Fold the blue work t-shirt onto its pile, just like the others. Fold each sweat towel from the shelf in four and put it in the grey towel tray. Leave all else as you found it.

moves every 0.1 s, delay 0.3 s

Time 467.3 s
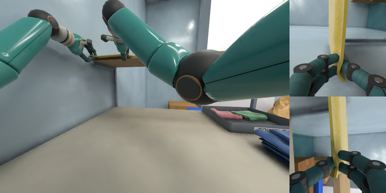C508 R470463387491517598503402518000t500489645i512508646m488505647e523500296 L424464396514517598497599483000t500512647i512495648m488495648e417506286 E494509

R498492479499500500500 L497491480
R497493476 L497490476499500501500
R497494474499500500500 L498492474
R497495472498500500500 L498495473498500500500
R499496472498500500500 L499497472
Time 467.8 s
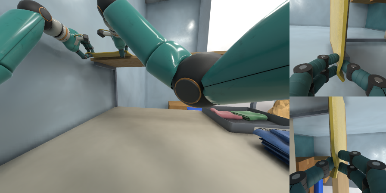C508 R469460378491518598504402518000t500489645i512508646m488505647e521501295 L423461388514518597496598482000t500512647i512495648m488495648e414508284 E494509

R500497472498500500500e498505496 L500497471498500500500
R502498472 L502498471
R504498473498500500500 L504498472498500501500
R505500475498500501500 L506500474
R507501477498501501500 L508501476498500500500e502505497
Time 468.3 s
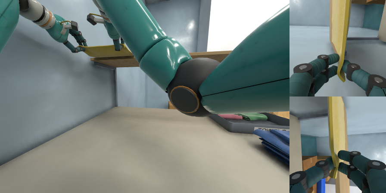C508 R469458364490521597504402521000t500489645i512508646m488505647e519504292 L422459374513521597496598480000t500512647i512495648m488495648e410512281 E494509

R511505478498501500500 L511505478497500500500
R514507479498500500500 L515507480
R516510482497500500500 L517511482497500500500
R516510484 L516511484
R514509488498500500500 L514509488498501501500
